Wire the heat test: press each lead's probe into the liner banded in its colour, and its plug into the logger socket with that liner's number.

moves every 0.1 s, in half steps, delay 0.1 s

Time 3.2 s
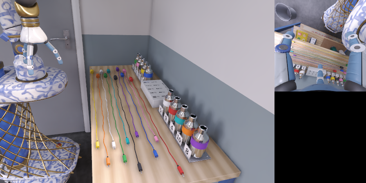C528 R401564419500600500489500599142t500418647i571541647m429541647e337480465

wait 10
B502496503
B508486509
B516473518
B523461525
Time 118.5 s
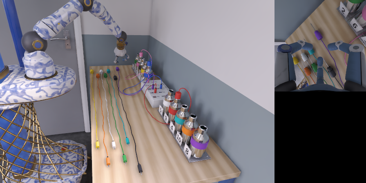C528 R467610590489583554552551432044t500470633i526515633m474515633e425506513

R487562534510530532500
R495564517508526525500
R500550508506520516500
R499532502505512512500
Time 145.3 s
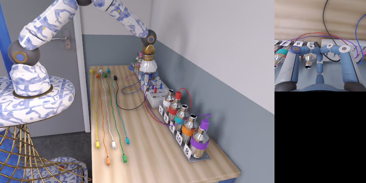C528 R519599459509600505523493597002t500493630i509503632m491504632e446496438

R525492623529504491500
R525492623529506493500
R527494623529506493500
R527496623529504491500
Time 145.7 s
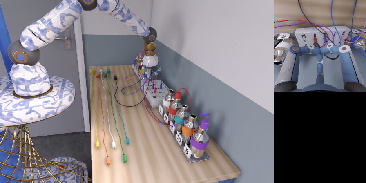C528 R525597487514596525525472593002t500493630i509503632m491504632e449501442

R526496621529504491500
R525498614529506493500
R526514590527506493500
R524532564525504492500
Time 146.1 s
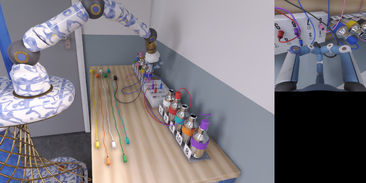C528 R530595514520588543526453584002t500493630i509503632m491504632e453510448

R525548538522504494500
R524556519518504494500
R519550507514502495500
R512538501509502496500
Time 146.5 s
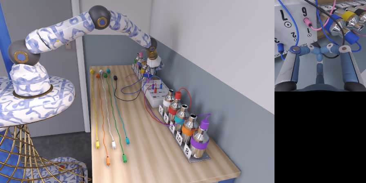C528 R535604524525580555526440575002t500493630i509503632m491504632e459520448

R507522498
hold
R501500498502500501500
R501500498
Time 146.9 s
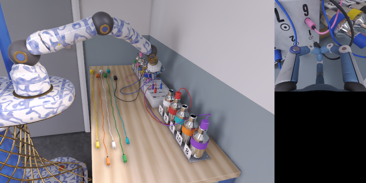C528 R537610525526577558526436573002t500493630i509503632m491504632e462524446

hold
hold
R500500500
R502502501498500501500
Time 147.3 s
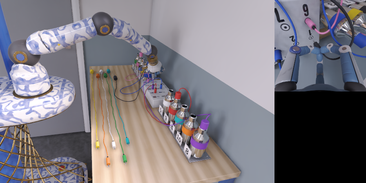C528 R537610524526577559526436572002t500493630i509503632m491504632e462525445

R502506501497500505500
R499508502497500505500
R499508502497500505500
R502508501496500507500
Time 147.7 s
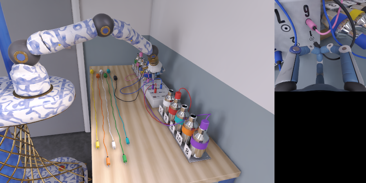C528 R537611525524579557528438574002t500493630i509503632m491504632e462526447

R502506501497500505500
R500508500
R500510500
R502510501
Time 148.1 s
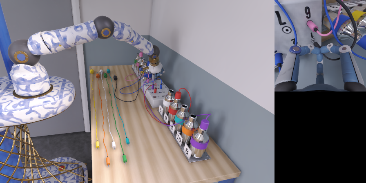C528 R537613525521580555530441575002t500493630i509503632m491504632e462529449

R500508500
R498508499
R500510500499500502500
R500510500
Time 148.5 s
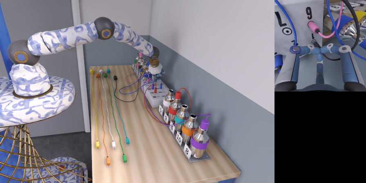C528 R537615525521580556530440575002t500493630i509503632m491504632e463530449

hold
hold
hold
R500508500
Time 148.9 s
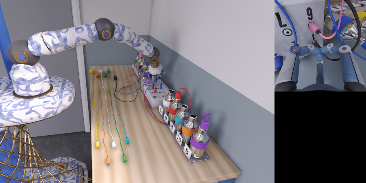C528 R538615525521581555530441575002t500493630i509504632m491504632e463531450

R500516500
R500520500
R498524499
R498524499
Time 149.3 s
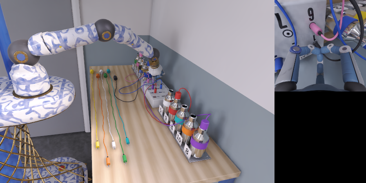C528 R538617525521580556530441575002t500494630i509504632m491505632e463532450

R498524499
R499526502
R499522502
R499508502
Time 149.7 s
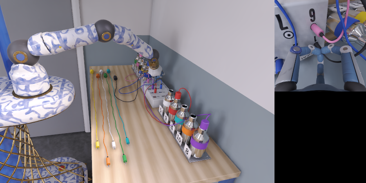C528 R538618525521580556530440574002t500495629i509506631m491506631e464533450

R499496502
R499494502
hold
hold
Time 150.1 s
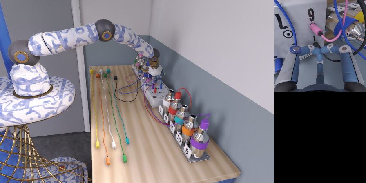C528 R538617525521581555530441575002t500493630i509504632m491504632e463532450

R500498500
hold
hold
hold
R500496500
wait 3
Rt500500499i495499496m505499496
R500496500t500495502i501502499m499502499
Rt500492502i505505500m496504500
Ri506505501m495505501
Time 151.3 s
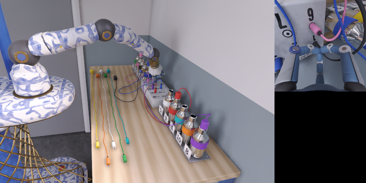C528 R538616525521581555530441575002t500492630i509503632m491503632e463532450

Ri506505501
Ri503502501
Ri501501500
Ri499500500
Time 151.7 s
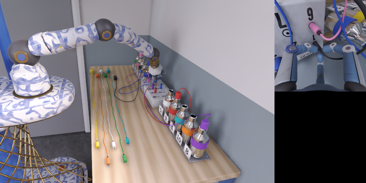C528 R538616525521581555530441575016t500484632i514508633m486508633e463531450

hold
R499496498t500497501i502501500m498501500
R498484493t500494501i505503500m495503500
R495468488t500494500
R493456481
R491450479
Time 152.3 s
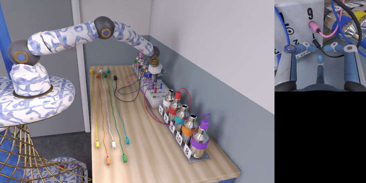C528 R537613523521581555530441575024t500480633i517510633m483510633e462528448

R494460484e488464493
R496474491
R497488495
R499496498
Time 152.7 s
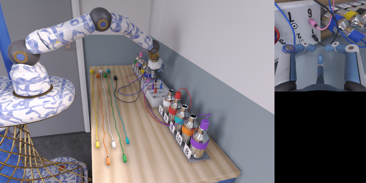C528 R536604520521581555530441575028t500478632i519511633m481511633e460520446

hold
hold
hold
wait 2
B500502500
